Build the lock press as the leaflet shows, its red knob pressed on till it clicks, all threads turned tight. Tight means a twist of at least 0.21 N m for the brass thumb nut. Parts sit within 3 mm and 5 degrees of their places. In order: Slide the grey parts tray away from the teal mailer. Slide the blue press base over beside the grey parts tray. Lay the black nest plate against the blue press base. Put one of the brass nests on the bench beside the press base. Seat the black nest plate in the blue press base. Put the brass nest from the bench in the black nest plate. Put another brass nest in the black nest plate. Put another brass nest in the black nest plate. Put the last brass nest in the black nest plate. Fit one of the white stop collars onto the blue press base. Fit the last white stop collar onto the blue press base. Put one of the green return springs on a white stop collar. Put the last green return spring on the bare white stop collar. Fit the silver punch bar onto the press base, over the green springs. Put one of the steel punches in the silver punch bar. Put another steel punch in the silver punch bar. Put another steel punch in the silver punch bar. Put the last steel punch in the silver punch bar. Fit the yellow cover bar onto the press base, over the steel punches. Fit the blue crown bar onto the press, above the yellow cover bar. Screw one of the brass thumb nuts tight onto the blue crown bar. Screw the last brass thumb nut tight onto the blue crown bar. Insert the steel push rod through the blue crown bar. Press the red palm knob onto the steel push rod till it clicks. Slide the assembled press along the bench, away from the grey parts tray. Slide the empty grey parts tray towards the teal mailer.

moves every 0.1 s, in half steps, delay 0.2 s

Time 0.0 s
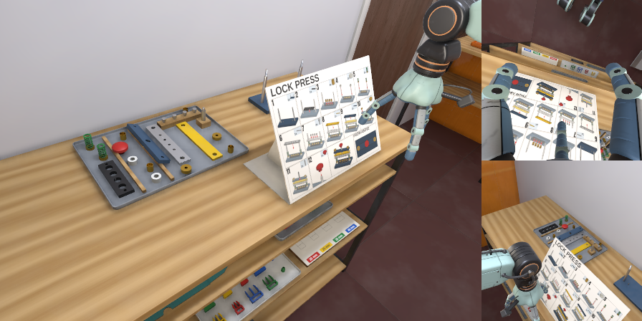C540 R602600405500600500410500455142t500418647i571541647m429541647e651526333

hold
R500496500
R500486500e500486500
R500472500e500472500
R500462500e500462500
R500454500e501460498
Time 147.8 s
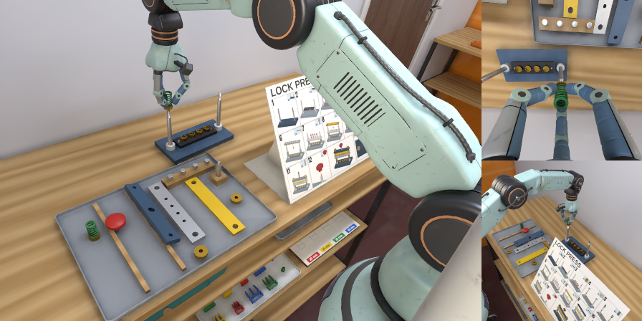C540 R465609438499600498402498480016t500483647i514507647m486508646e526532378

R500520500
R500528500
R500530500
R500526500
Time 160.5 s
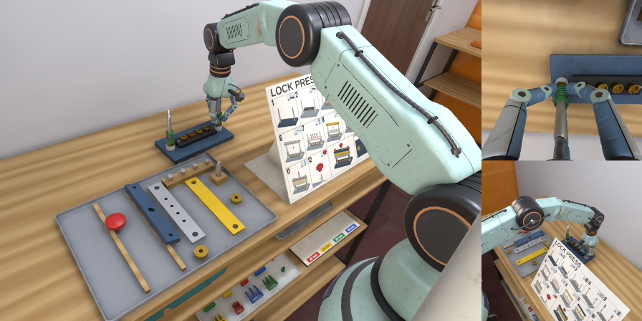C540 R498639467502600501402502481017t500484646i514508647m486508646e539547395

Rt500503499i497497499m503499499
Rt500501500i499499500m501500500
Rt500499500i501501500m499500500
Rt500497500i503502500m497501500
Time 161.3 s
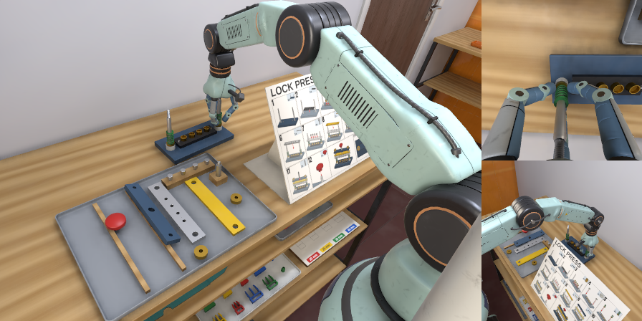C540 R498639467501600502402502481025t500479647i517510647m482510647e538547395

R500498500
R500484500
R500464500
R500434500
R500416497t500498500i502501500m498501500
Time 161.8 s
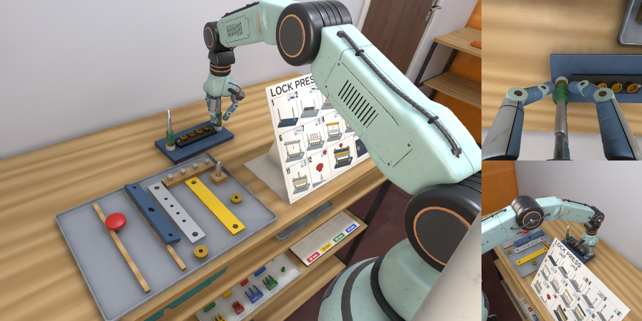C540 R498637467501600502402502481026t500479647i518510647m482510647e539546395

R499404489
R499410477500502500500
R498426458500506500500
R498450436499508499500
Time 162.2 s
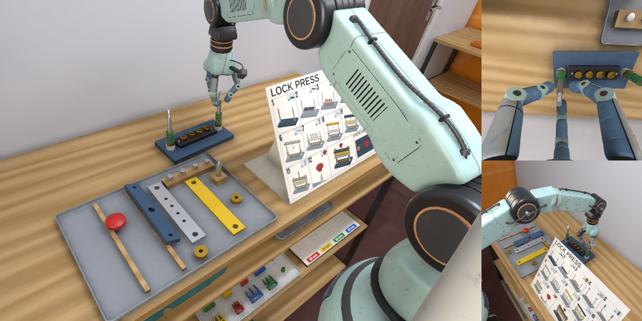C540 R498616465501600502402501481030t500477647i520511647m480511647e541534390

R497480419497510500500
R495504407499512501500
R498520401500512500500
R496528402499512499500
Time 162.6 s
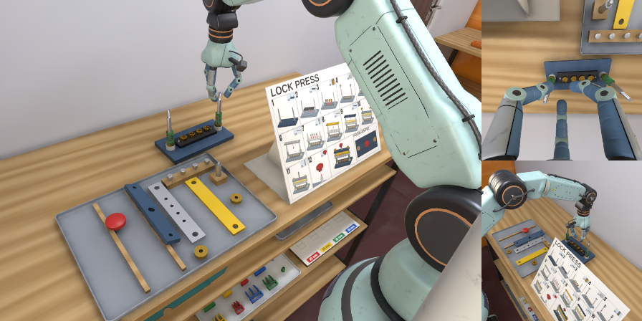C540 R497611448501600502401501489030t500477647i520511647m480511647e543518379

R496532402497512500500
R496532402499512501500
R498530404499512501500
R496532402497512500500
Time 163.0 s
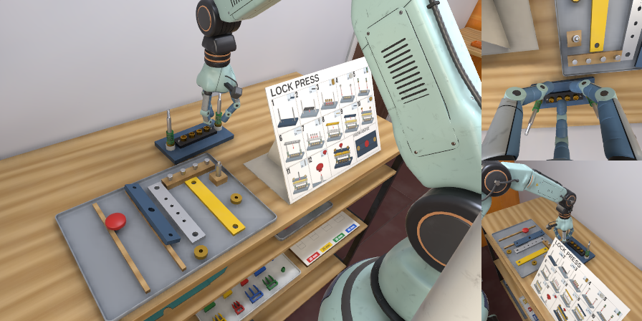C540 R496617427500600502400501498030t500477647i520511647m480511647e543508368

R496532402497514500500
R496532402497514500500
R496532402499512501500
R498532404500512500500
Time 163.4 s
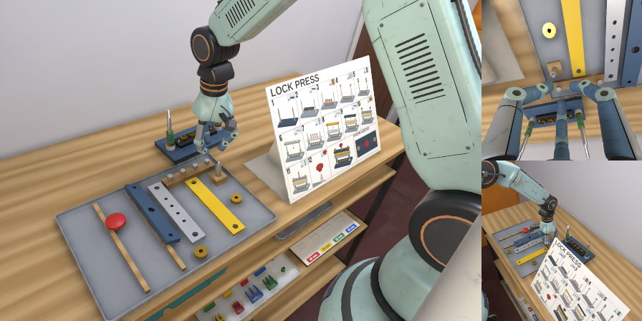C540 R495624405500600501400500508030t500477647i520511647m480511647e543503360

R496532402499512499500
R496532405497512500500
R497530408499512501500
R497528414499510501500
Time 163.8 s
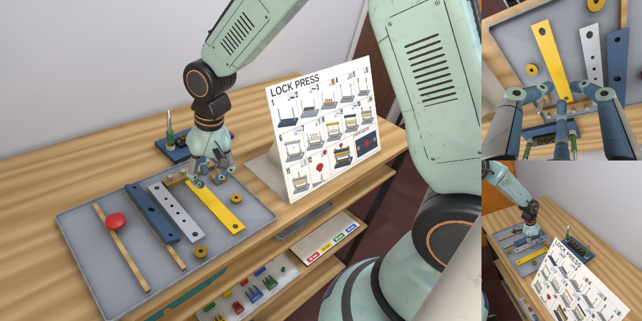C540 R494631384501600501402500517030t500477647i520511647m480511647e540501353

R498522431497508500500
R498514455497506500500
R499508477
hold
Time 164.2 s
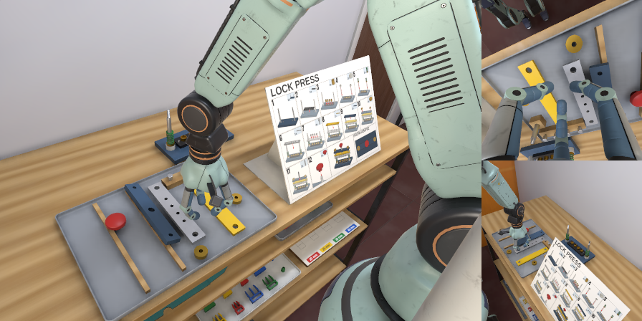C540 R493636369500600501403500524030t500477647i520511647m480511647e537500348

hold
hold
hold
R500484500t500491500i507505500m493504500
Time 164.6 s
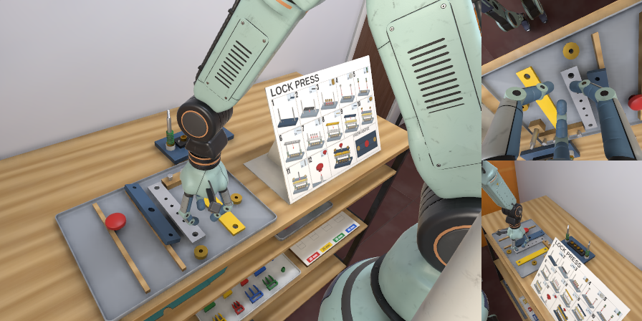C540 R494637368500600500403500524030t500477647i520511647m480511647e537501348

R500470500500502500500
R499470499500508500500
R494480497500516500500t500498500m497502500
R493488496500526500500
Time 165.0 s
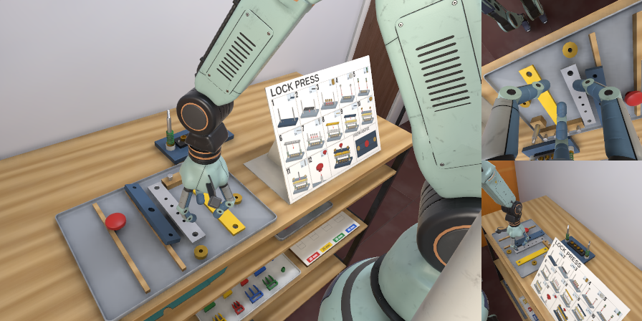C540 R493633368500600500403500525044t500469647i526515647m475514647e539499346

R491496495500532500500
R491500495500536500500
R491504495500536500500
R491508495500536500500
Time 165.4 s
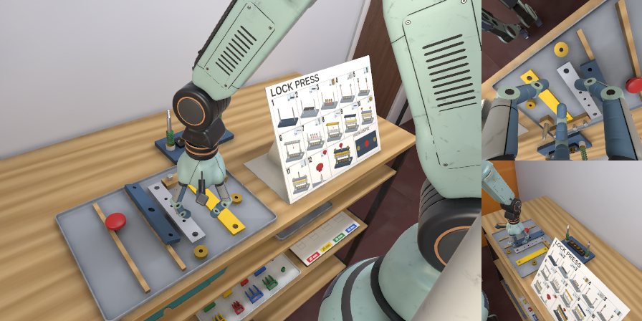C540 R492630367500600500412500547047t500468647i527516647m473516647e540498345

R491510495500536500500
R491512495500534500500
R491516495500532500500
R493520496500524500500
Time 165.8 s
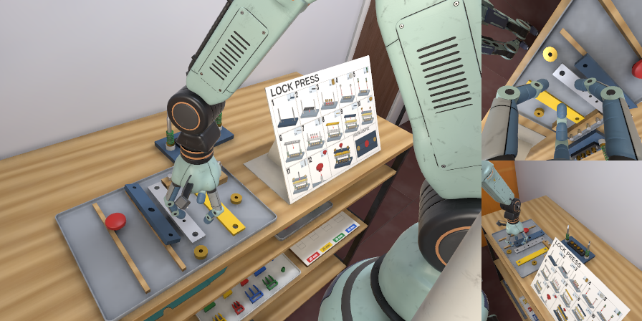C540 R490633366500600500428500570048t500468647i527516647m473516647e538499345

R497522497499514501500
R499514499499506501500
hold
hold
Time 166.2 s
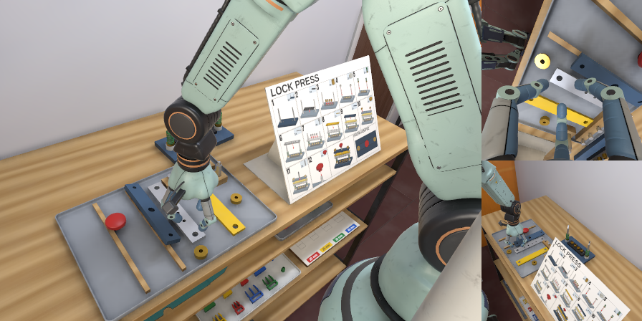C540 R489637365500600500437500578048t500468647i527516647m473516647e535501346

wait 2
R500486500t500505500i495497500m505497500
R503472500
R508470500t500505500i495496500
R514476499i498499499
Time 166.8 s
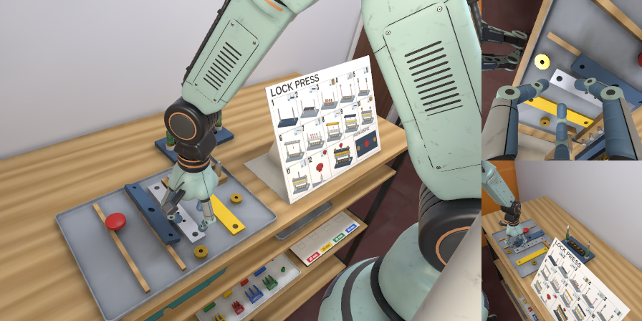C540 R489634365499600500437500578043t500471647i525515647m475515647e537500345

R523496499501500499500t500504498i494497497m505497498
R528516499t500503500i498499500m503498500
R523530499t500503499i496497499m504498499
R513530501t500503500i496497499m504498499
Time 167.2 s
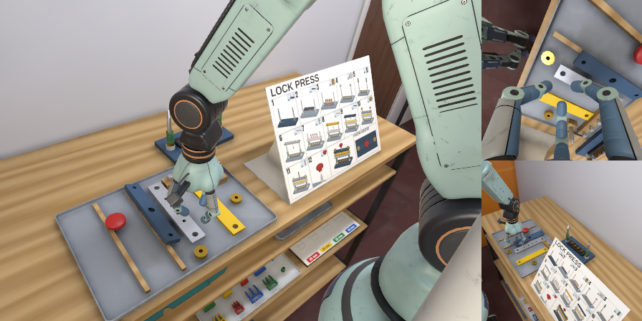C540 R493632365500600500437500578032t500476646i520512646m480512646e540498345

R506518500t500501500i499499500m502499500
R500506500t500499501i502502501m498501501
hold
R500500500
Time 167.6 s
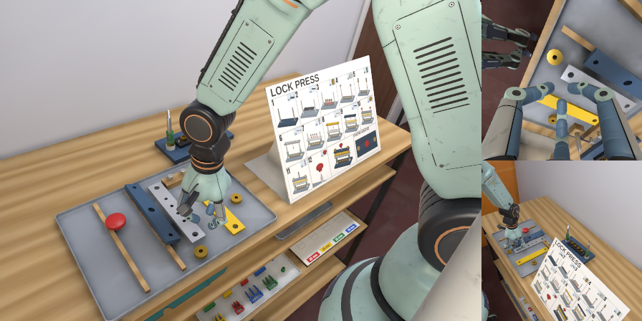C540 R495636365500600500437500578025t500478646i517510646m483510646e538499346

hold
Ri501500500
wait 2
R500516500
R500534500499498501500
R499542501
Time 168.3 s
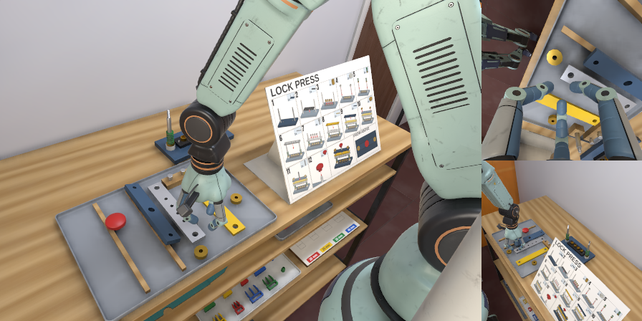C540 R495637365500600500437500578030t500477647i520512646m480511646e537500346

R500544500500500500500
R500532500
R501522501
R509510508
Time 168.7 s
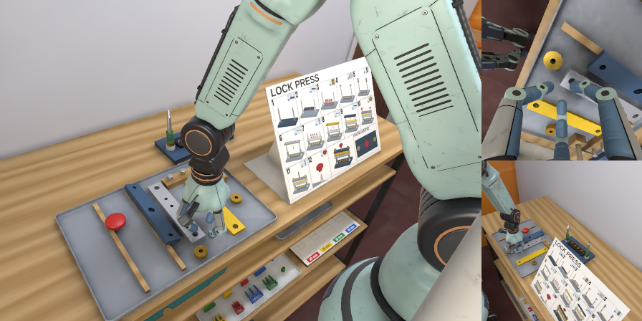C540 R495646365500600500437500578030t500477647i520512646m480511646e531505350

R518502513
R518498513i500501501
R513498512
R507498507
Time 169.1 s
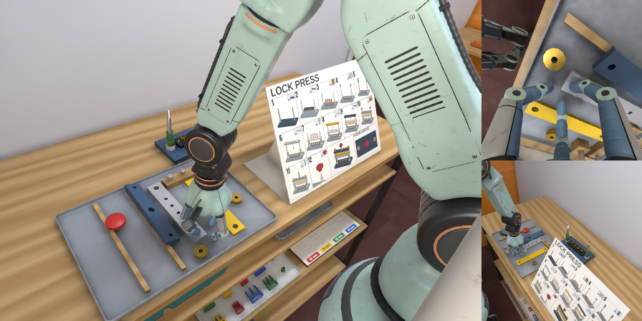C540 R497648367500600500437500577031t500477647i521511646m480511646e532506351

hold
hold
Ri498500500
R500498500t500494500i504503499m495503500
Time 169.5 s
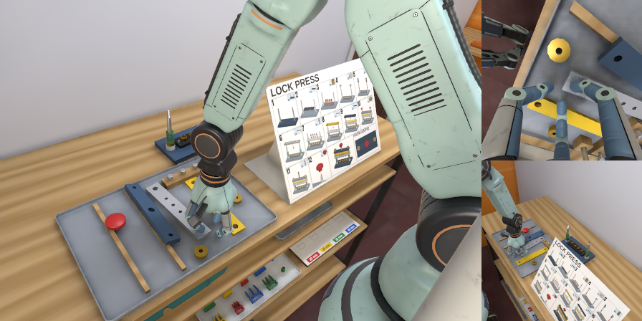C540 R499647368500600500437500577031t500477647i521512647m480511646e532505352

R500486500t500492500i508505499m492504500
R497472500t500493500
R487462499500496500500i504502500m496502500
R476462497500490500500
R470472497500488500500
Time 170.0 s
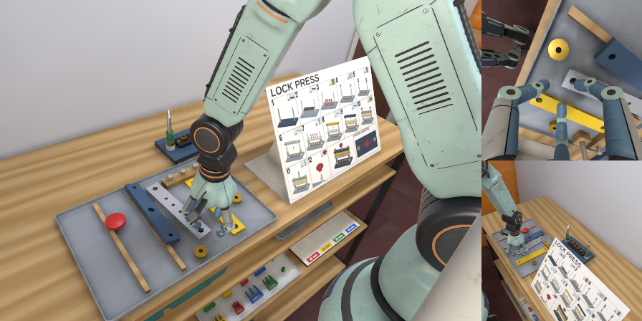C540 R498642368500600500436500577047t500469647i527516646m473515647e535502350

R470484497500488500500
R482494500
hold
R500500500
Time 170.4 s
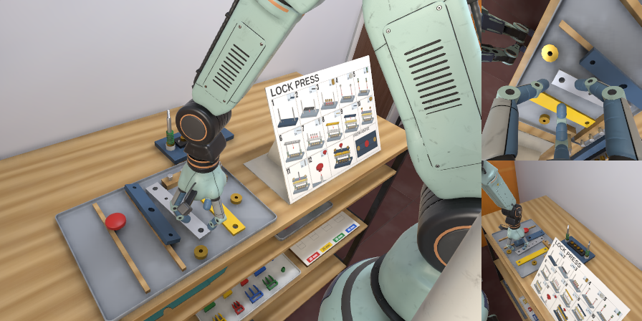C540 R492638367500600500430500572047t500469647i527516646m473515647e536501348

hold
hold
R500514500500498500500
R499530501499496499500
R496540502
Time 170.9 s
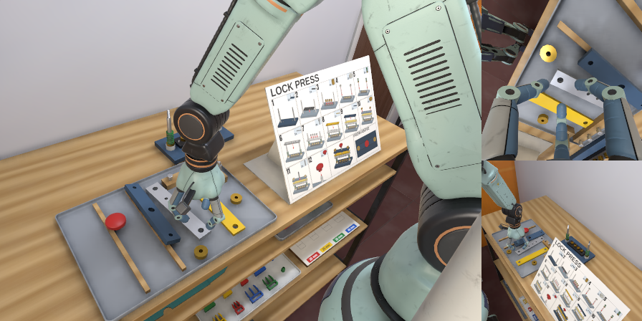C540 R492639367500600500430500571047t500469647i527516646m473515647e535502348

R497544500500498500500
R499538501
R500526500
R500512500
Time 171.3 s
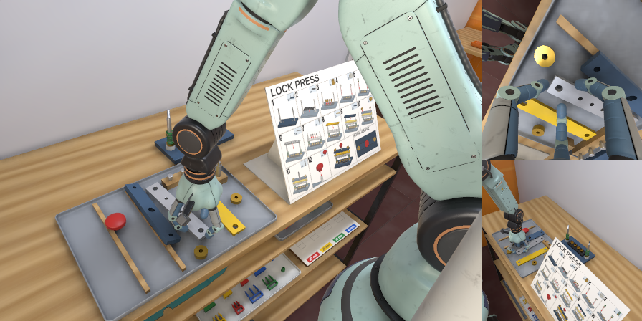C540 R492647367500600500428501570047t500469647i527516646m473515647e530506350

hold
hold
Rt500505500i496498500m504498500
hold
Rt500505500i496498500
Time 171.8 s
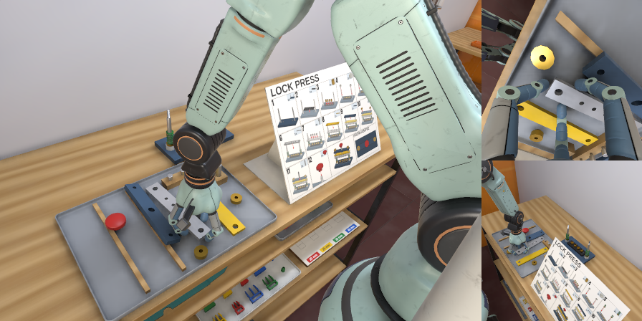C540 R491649368500600500429500570046t500469647i527516646m473515646e528508351

Rt500501500i496498500m500501500
Rt500504499i496498499m504498499
Rt500508497i492495497m509495497
Rt500511496i488493495m513492495
hold
Rt500508497
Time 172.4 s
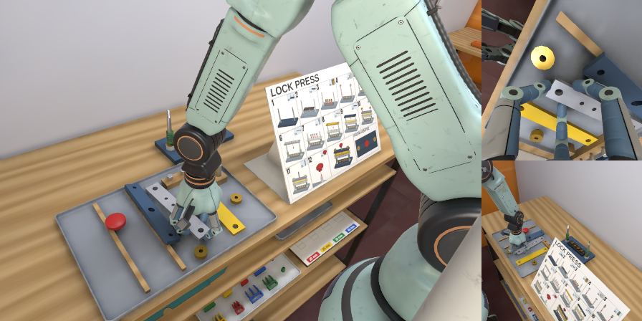C540 R491649368500600500428500570038t500474646i524513646m476514646e528508352

Rt500507497i488495495
Rm512495495
R500500500
R500496500497500497500
R499490499496500496500
R499488501496500496500
